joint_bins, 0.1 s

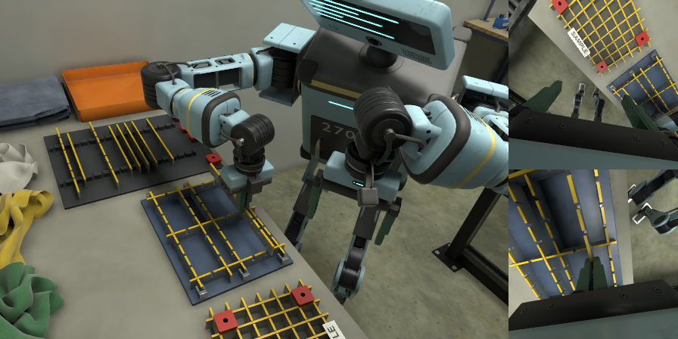R joints 114 47 -85 124 87 -94 22, 417 -183 77, 0 -2 -100, -82 57 -1, 3. L joints 133 16 -78 78 99 -107 65, 540 59 257, 0 0 -100, 0 -100 0, 110. Torso joints 364. Base. Camera 1065 76 730, -74 -28 -61, -42 90 10

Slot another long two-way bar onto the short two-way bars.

128 128 128 128 128 128 128 0 128 128 128 128 128 128 128 255 128 128 128 128
